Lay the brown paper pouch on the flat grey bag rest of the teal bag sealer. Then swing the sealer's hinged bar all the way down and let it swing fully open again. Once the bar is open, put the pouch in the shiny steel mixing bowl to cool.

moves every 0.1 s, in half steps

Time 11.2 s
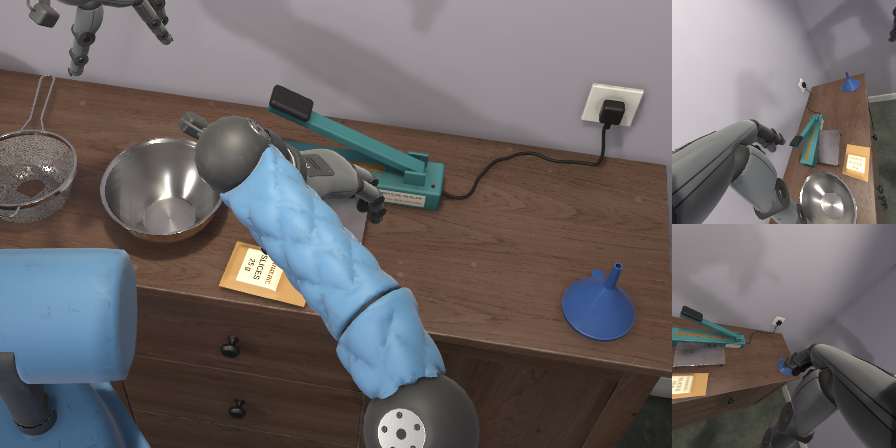C553 R498718413500600500581500558096t517487622i529606624m506607625r482607621e520682332 L436713474500600500419500442096t517513622i529394623m506393625r482393621e350706458

R500498496 L500498496
L502508496500504500500
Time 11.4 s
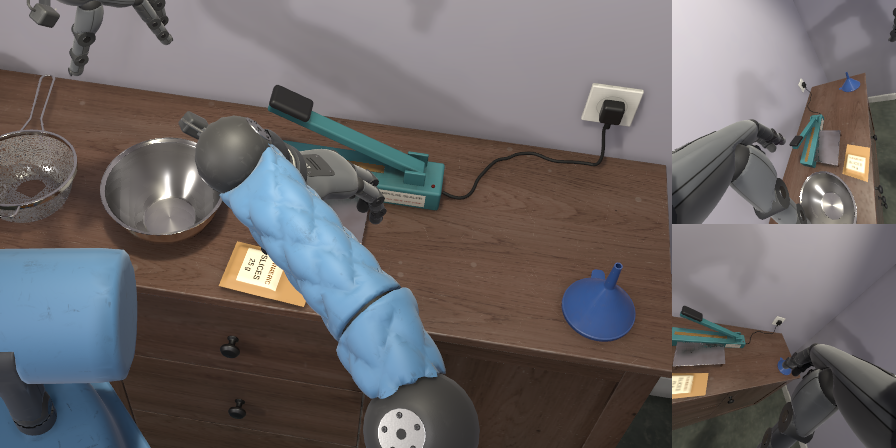C553 R498719413500600500581500558096t517487622i529606624m506607625r482607621e520682332 L436713474500600500419500442096t517513622i529394623m506393625r482393621e350706458

L504522494500512500500
L508540494500522500500
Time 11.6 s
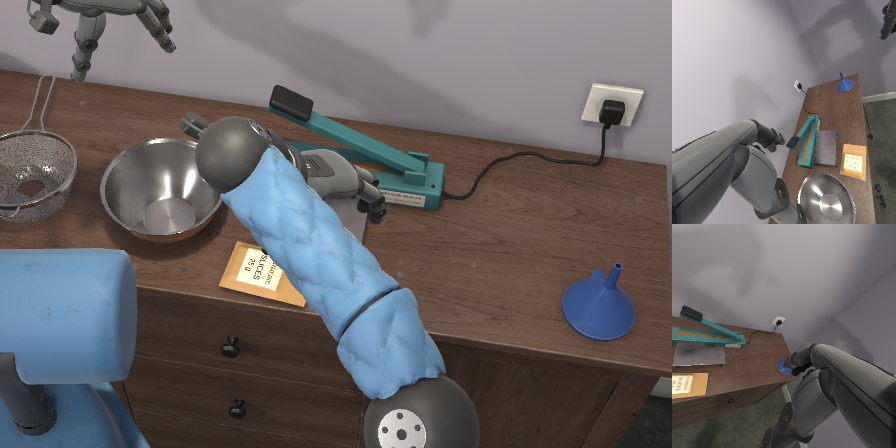C553 R498719413500600500581500558096t517487622i529606624m506607625r482607621e520682332 L437717474500600500415500447096t517513622i529394623m506393625r482393621e350709460

L512556493500530500500
L514564491500534500500
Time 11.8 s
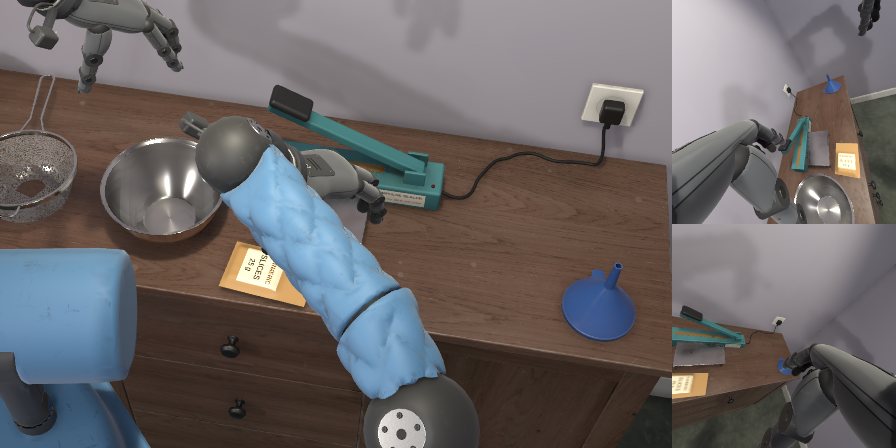C553 R498719413500600500581500558096t517487622i529606624m506607625r482607621e520682332 L438722473500600500411500455096t517513622i529394623m506393625r482393621e351716463

L516566491500536500500
L516562493500536500500
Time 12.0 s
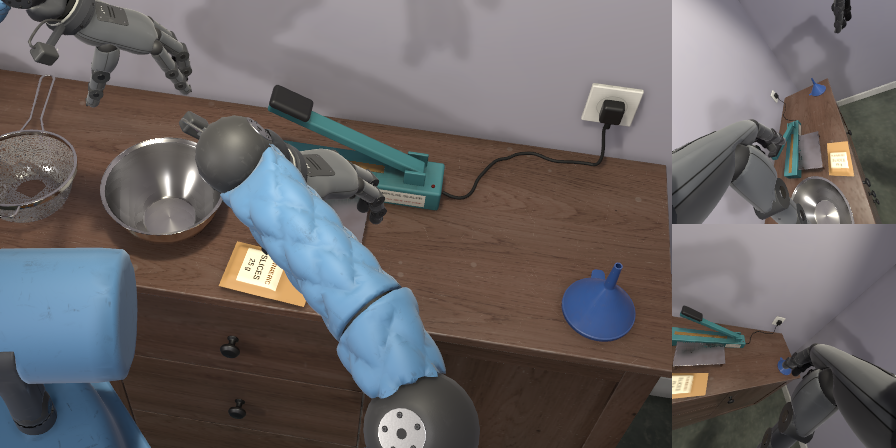C553 R498719413500600500581500558096t517487622i529606624m506607625r482607621e520682332 L440731473500600500404500471096t517513622i529394623m506393625r482393621e353724465

L514560491500536500500
L514556491500536500500
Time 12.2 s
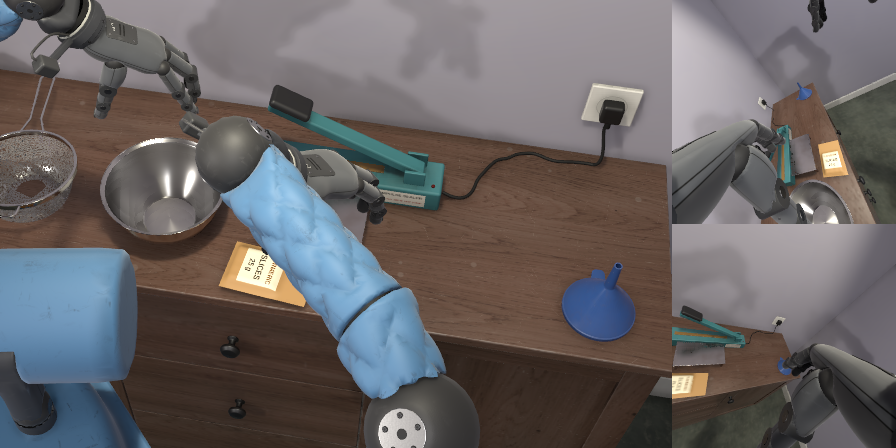C553 R498719413500600500581500558096t517487622i529606624m506607625r482607621e520682332 L442738472500600500401500485096t517513622i529394623m506393625r482393621e355732467

L516554493500536500500
L516554493498534500500
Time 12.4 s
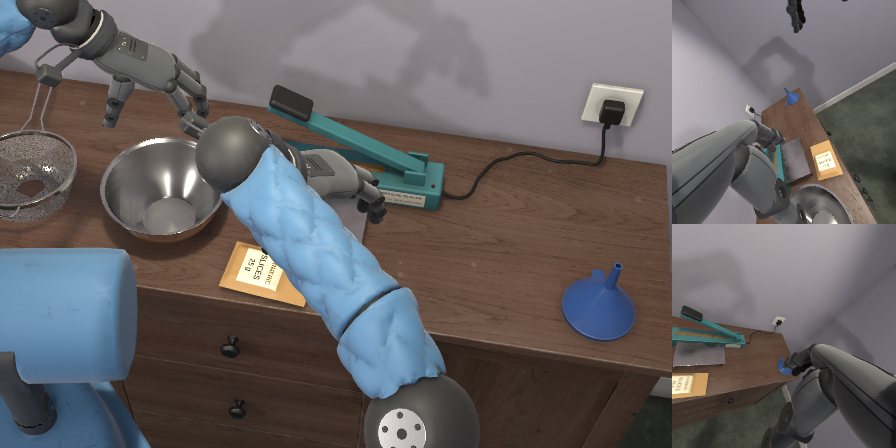C553 R498719413500600500581500558096t517487622i529606624m506607625r482607621e520682332 L444745472500600499400500499096t517513622i529394623m506393625r482393621e356737468

L514552491498534500500
L514548491500536500500
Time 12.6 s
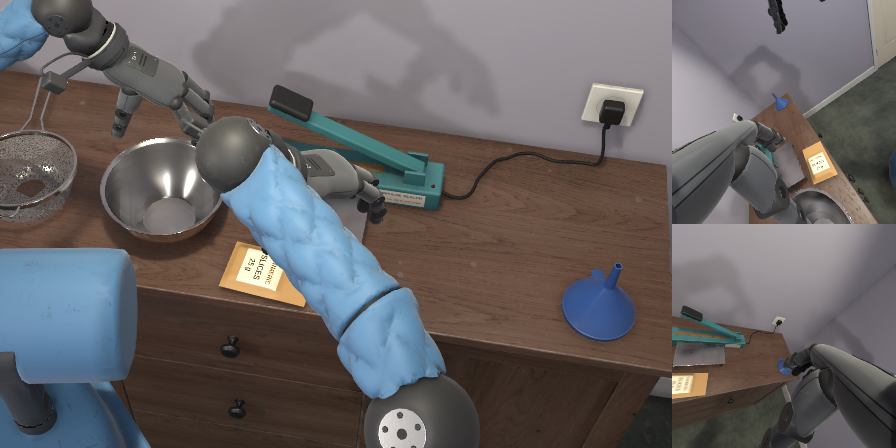C553 R498719413500600500581500558096t517487622i529606624m506607625r482607621e520682332 L446751471500600499401500512096t517513622i529394623m506393625r482393621e357740468

L516546491500536500500e496478500
L512542493500534500500e514510507
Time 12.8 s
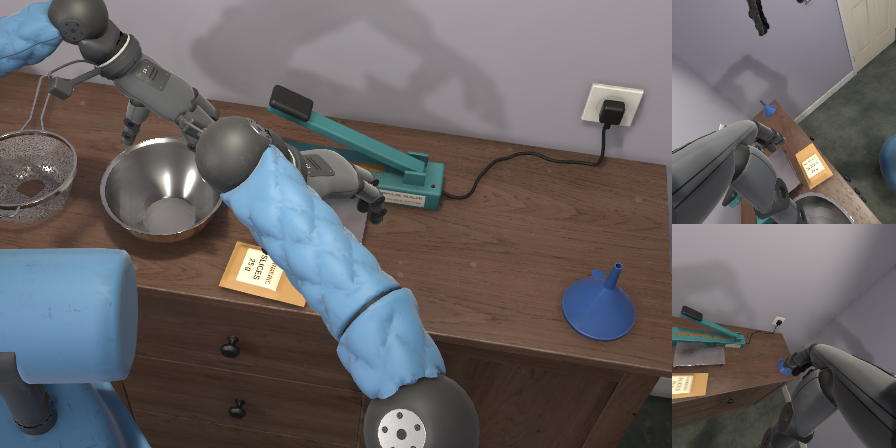C553 R498719413500600500581500558096t517487622i529606624m506607625r482607621e520682332 L448756470499600499403499526096t517513622i529394623m506393625r482393621e357738468

L512540495500532500500e539560514
L516540493500534500500
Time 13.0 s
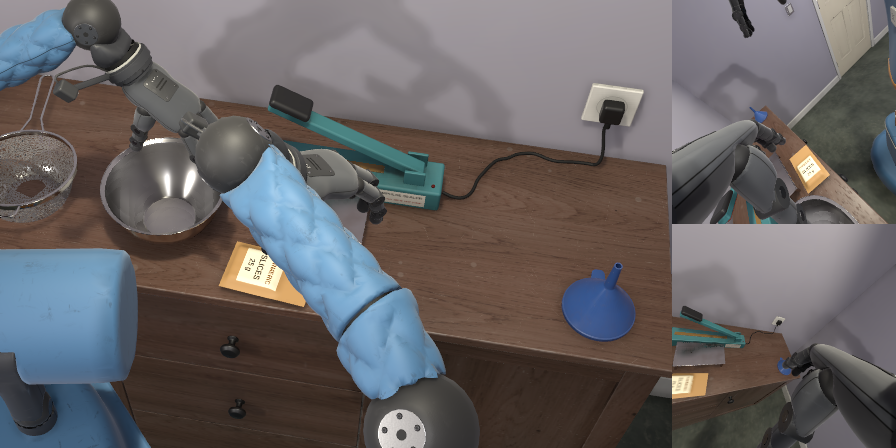C553 R498718413500600500581500558096t517487622i529606624m506607625r482607621e520682332 L450761470499600499408500538096t517513622i529394623m506393625r482393621e361745470

L516540491500536500500
R498498496 L516536491500536500500
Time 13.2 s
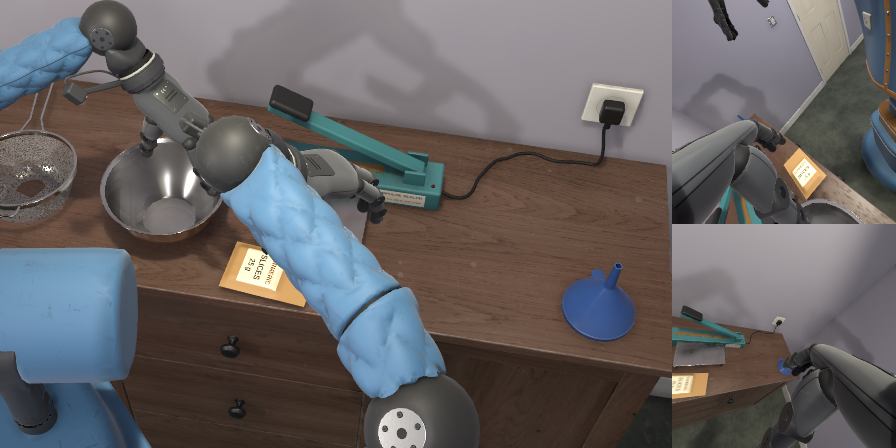C553 R498719413500600500581500558096t517487622i529606624m506607625r482607621e520682332 L451764469499600499412500548096t517513622i529394623m506393625r482393621e365750471

L516534491500534500500
L516534491500534500500
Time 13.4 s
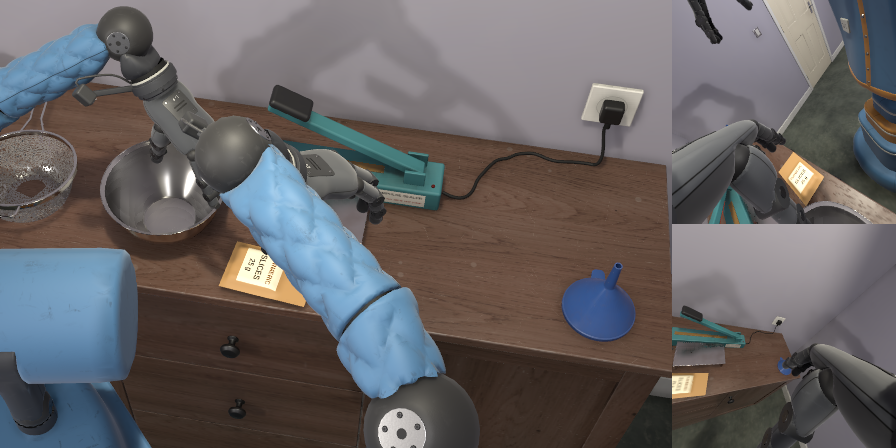C553 R498719413500600500581500558096t517487622i529606624m506607625r482607621e520682332 L453768469499600499419500559096t517513622i529394623m506393625r482393621e370754472

L516534491500536500500
L518532491500536500500
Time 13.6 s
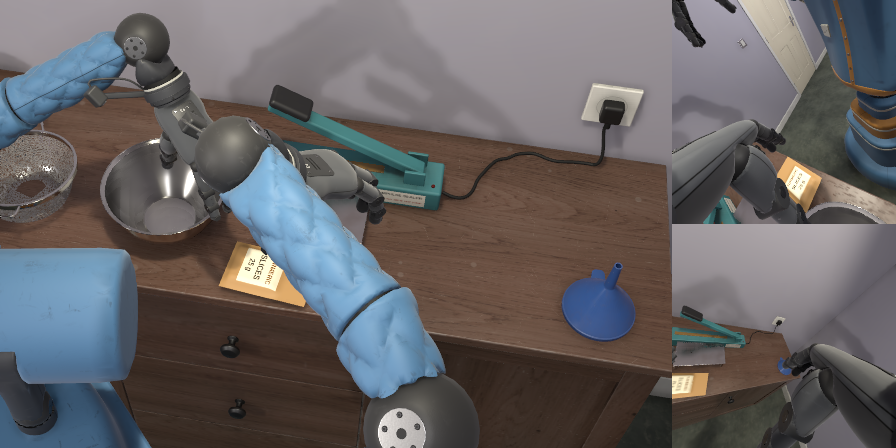C553 R498719413500600500581500558096t517487622i529606624m506607625r482607621e520682332 L455774468499600499431500573096t517513622i529394623m506393625r482393621e375758472

L518530491500536500500
L516530491500536500500
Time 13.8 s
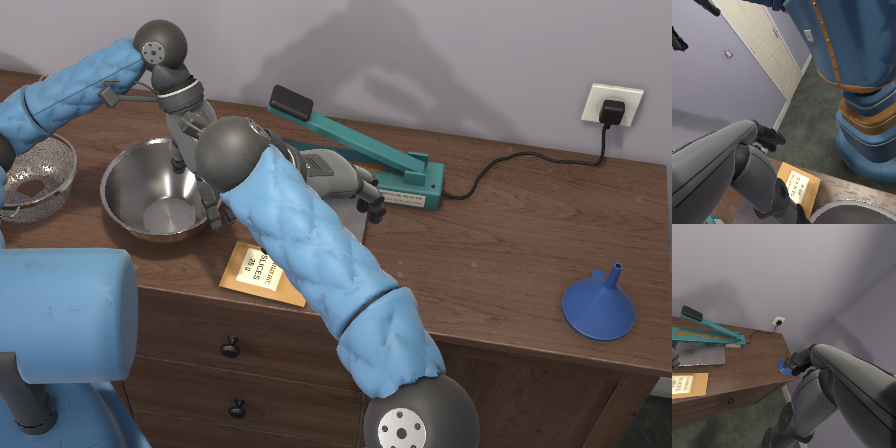C553 R498719413500600500581500558096t517487622i529606624m506607625r482607621e520682332 L457777467498600499442500581096t517513622i529394623m506393625r482393621e380761472

L516528491500534500500
L516528491500534500500e538504504
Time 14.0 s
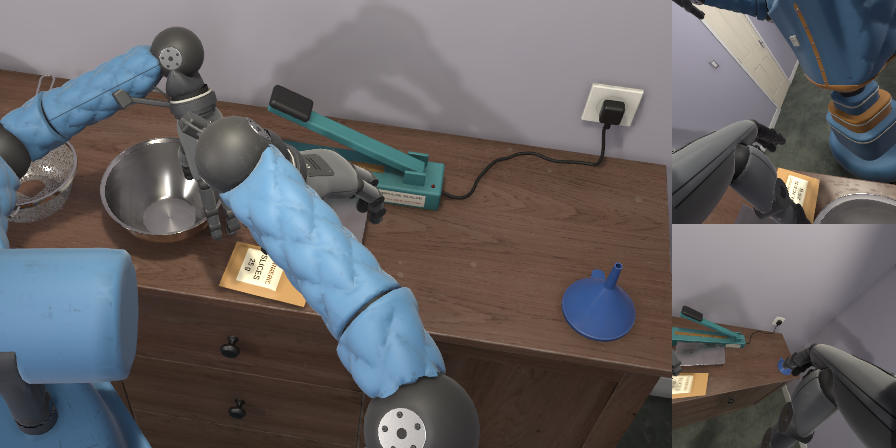C553 R498719413500600500581500558096t517487622i529606624m506607625r482607621e520682332 L459781466498600498453501588096t517513622i529394623m506393625r482393621e385764472

L516530493500536500500e534494506
L516530493500536500500e536496506
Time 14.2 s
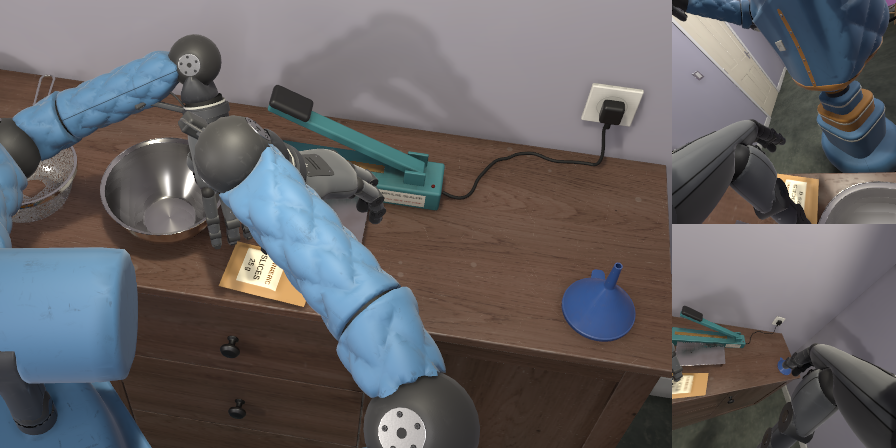C553 R498718413500600500581500558096t517487622i529606624m506607625r482607621e520682332 L461785466498600499466501594096t517513622i529394623m506393625r482393621e389763473

L516530491500534500500e538498504
L518530491500534500500e538500502
